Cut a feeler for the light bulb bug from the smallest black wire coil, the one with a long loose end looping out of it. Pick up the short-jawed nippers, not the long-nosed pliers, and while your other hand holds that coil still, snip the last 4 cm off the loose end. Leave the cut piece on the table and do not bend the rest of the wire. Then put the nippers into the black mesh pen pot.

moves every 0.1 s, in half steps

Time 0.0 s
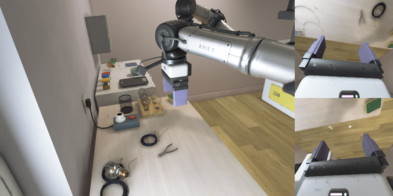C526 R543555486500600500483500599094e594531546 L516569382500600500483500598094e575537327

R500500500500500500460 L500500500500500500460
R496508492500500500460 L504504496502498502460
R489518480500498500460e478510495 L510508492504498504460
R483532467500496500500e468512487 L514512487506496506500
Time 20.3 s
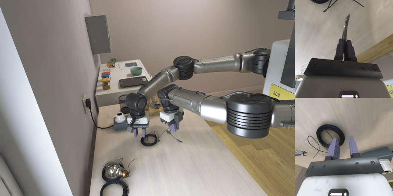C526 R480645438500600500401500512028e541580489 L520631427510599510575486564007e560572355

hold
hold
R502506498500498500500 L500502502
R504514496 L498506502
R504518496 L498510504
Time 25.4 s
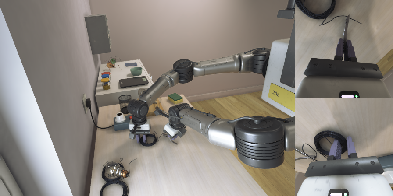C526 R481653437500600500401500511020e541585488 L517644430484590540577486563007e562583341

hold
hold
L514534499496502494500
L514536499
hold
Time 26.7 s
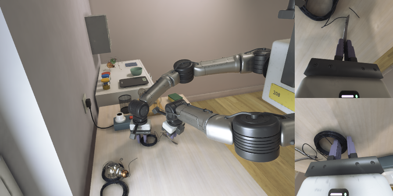C526 R481653437500600500401500511020e541585489 L517642431491594532577486562007e561581345

L496486502481504485500
L498492500488502490500
hold
hold
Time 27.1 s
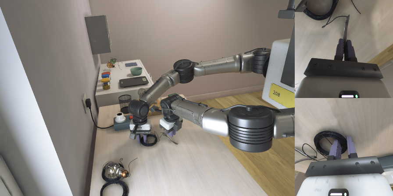C526 R481653437500600500401500511020e541585488 L516640431497597525577486562007e560580351

hold
R500500500500500500508 L500494498492502494500
L502488498486502489500
L504484496486502489500
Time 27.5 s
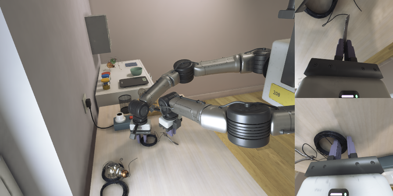C526 R481653437500600500401500511024e541585488 L517639430503598519577486563007e560579354

Re500500502 L504486492488502490500e499482520
L504484490488502490500
L504478490490502490500
L502472492492502492500
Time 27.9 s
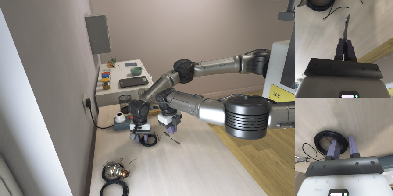C526 R481653437500600500401500511028e541585489 L517635428510599511577486563007e560575358

L500474492492502494500
L500482496
hold
hold
hold
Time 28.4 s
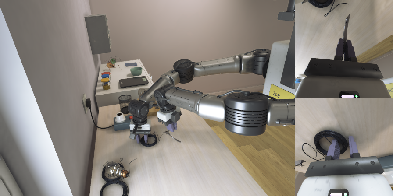C526 R481653437500600500401500511028e541585489 L517632427512599508577486562007e560573359

R498496500 L502484496
R498490500 L504464490498502500500
R498486498500498500500 L503446474494504498500
R496484500 L498438458492508498500e503456478
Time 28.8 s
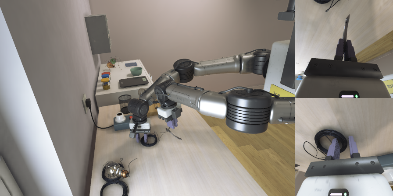C526 R481651437500600500401500510028e541584489 L518625425512599506578487562007e560569357

R494480500 L492434436490510498500e507450466
R492474500 L485436420488512498500
R492464500 L479442411488512496500
R494454500 L477446407488510496500
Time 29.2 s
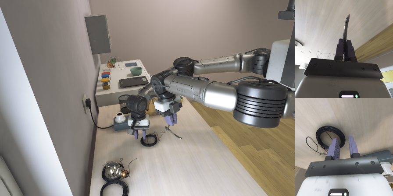C526 R480646437500600500400500510028e541581488 L515611409514599497582490556007e562560349

R502444504e500462512 L475452405488510498500
R514436507 L472458403488510498500
R533428515 L470462403490510498500e513474466
R551426522 L470466401490510498500e513478468
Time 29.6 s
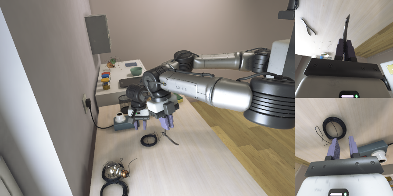C526 R483632439500600500400500510028e542573494 L509602388514598488586494550007e564555340

R561428528 L470468401490510498500e511482472
R567432530 L468472401488510498500
R571436529 L466474399488510498500
R575438531 L466476399488510498500
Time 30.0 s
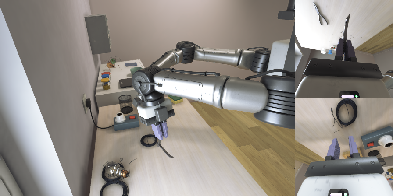C526 R497618445499600500400499510028e547564509 L503596367515597479590496544007e566552335

R575442531e534464561 L466480397488510498500
R577444531 L466484397486512499500
R579446531 L469490409486512501500
R579446533 L475496425486512499500e500500504
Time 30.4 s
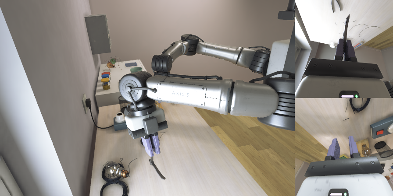C526 R513605451499600500400499510028e555557522 L496592346514594469593498537007e567553333

R579448535 L482506445488512498500
R577450533 L487510464490510500500
R571456529e537480539 L491510482
R561464524
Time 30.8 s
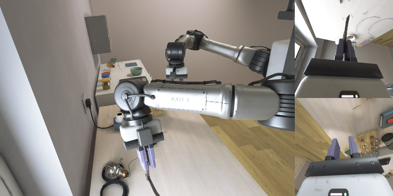C526 R529595458499600500400499510028e564553533 L493594337512592462595500531007e566553333

R547474518
R532482513
R516488507
hold
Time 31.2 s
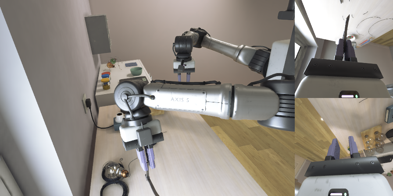C526 R537591461500600500400500510028e568552537 L493594337512592462595500531007e566553333

R500500500
hold
hold
B500496499
B500488496
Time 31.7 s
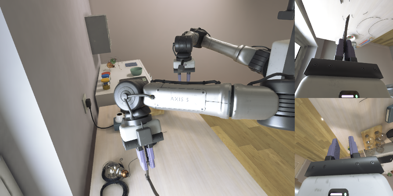C526 R537591462500600500401500510028e568552537 L493594338512592462595500531007e566553334

B500479492
B500470489
B501462487
B501455485
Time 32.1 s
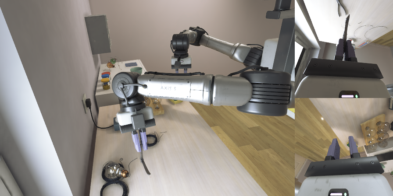C526 R536591480500600500401500513028e569552551 L487594357511592462596500527007e561553348

B501449482
B502443480
B504438478
B505434477
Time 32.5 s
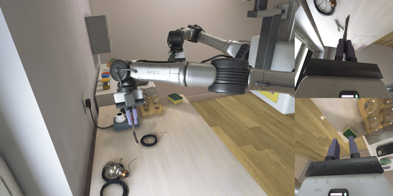C526 R535591512500600500402500520028e573552579 L479594392508592461598500521007e553553377

B506432476
B508430476
B509429475
B510430475
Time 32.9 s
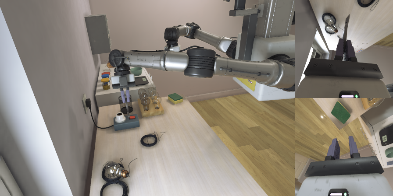C526 R534591550500600500404500527028e577552614 L469594434505592461599500514007e542553414

B511431476
B512434477
B512438478
B512444480
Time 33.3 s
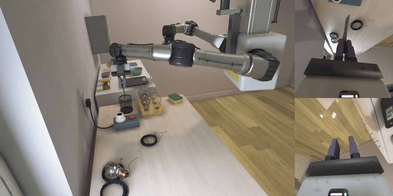C526 R534590585500600500406500533028e581552647 L461594474503592461600500507007e533553449

B512450482
B511456484
B510462486
B509470489
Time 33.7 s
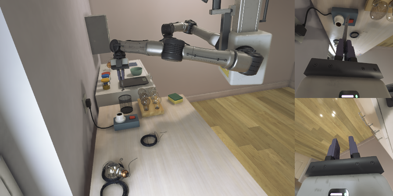C526 R534590608500600500407500537028e584552669 L456594501501592461600500503007e526553474

B507478492
B504486495
hold
hold
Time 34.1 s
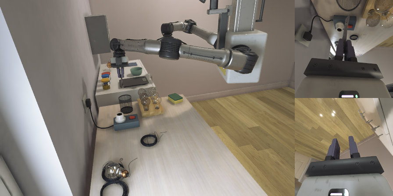C526 R534590615500600500408500539028e585552677 L455594508500592461600500501007e524553483

hold
hold
hold
hold
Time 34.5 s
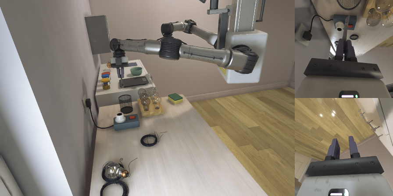C526 R534591614500600500408500539028e585552677 L455594508500592461600500502007e524553483

hold
hold
L499510503
L499522504
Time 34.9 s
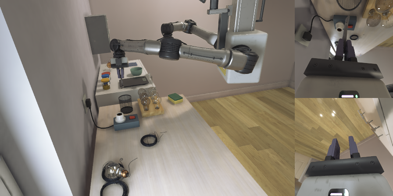C526 R534591614500600500408500539028e585552677 L455595508500592460600500502007e524554483

L500536506500502500500
L500542506
L500542506500502500500
L499536504
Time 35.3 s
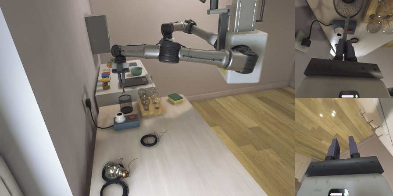C526 R534591614500600500408500539028e585552677 L455603509500592460600500500007e523558483

L499530504
L499524503
L499522503
L500524500
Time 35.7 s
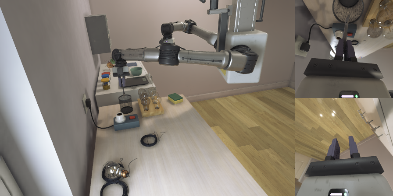C526 R534591614500600500408500539028e585552677 L455609510500592460600500500007e523561483

L501526502
L499526503
L499528511
L501528521
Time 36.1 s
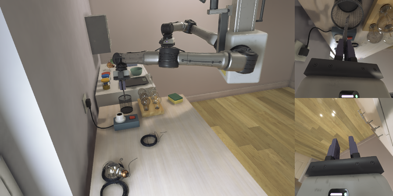C526 R534591614500600500408500539028e585552677 L455615511500592460600500500007e522564483

L500532525
L500534523e499514528
L500538519
L501536515
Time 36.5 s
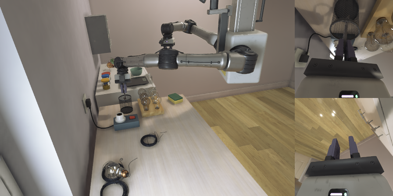C526 R534591614500600500408500539028e585552677 L455623516500592460600500500007e522568488

L499540511
L500540506
L501538502
L500530500
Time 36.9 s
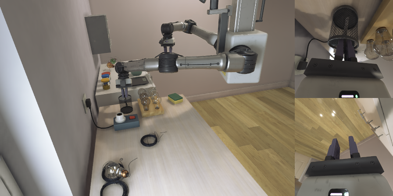C526 R534590614500600500408500539028e585552677 L455631517500592460600500500007e522574491

L500524500
L500516500
L500512500
L500508500
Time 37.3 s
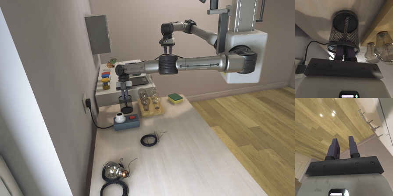C526 R534591614500600500408500539028e585552677 L455634517500592460600500500007e522576491

hold
hold
L500502500499502498510
hold
L500502500500500500500
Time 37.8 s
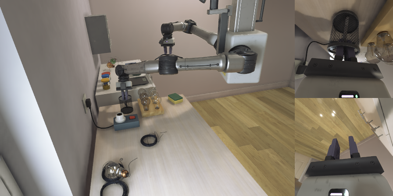C526 R534591614500600500408500539028e585552677 L455634517500592460600500499007e522576491

hold
hold
hold
hold
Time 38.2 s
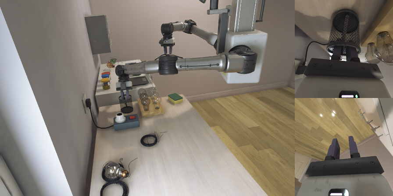C526 R534591614500600500408500539028e585552677 L455634517500592460600500500017e522577491

hold
R500500500500500500534 L501484508
L501464515
L500440519
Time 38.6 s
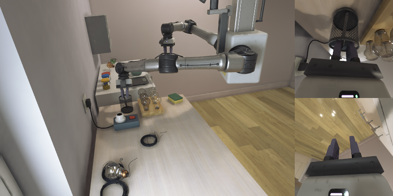C526 R534591614500600500408500539037e585552677 L455630519500592460600500500017e522575492

L500428517500500500540
L498424513500500500540
L499432509500500500540e503462516
L500446506500500500540
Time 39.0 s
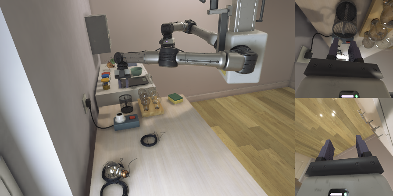C526 R534591614500600500408500539062e585552677 L455614522500592460600500499035e523567495

L501460504
L501480502
hold
hold
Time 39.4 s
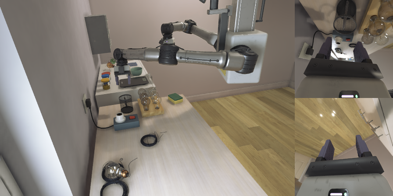C526 R534591614500600500408500539062e585552677 L455610522500592461600500500062e523564496

hold
hold
hold
hold
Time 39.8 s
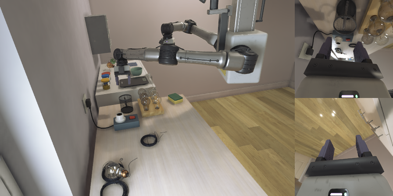C526 R534591614500600500408500539062e585552677 L455610522500592460600500500062e523564496

hold
hold
hold
hold
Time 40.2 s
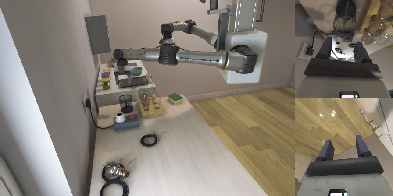C526 R534591614500600500408500539062e585552677 L455611522500592460600500500062e523564496

done
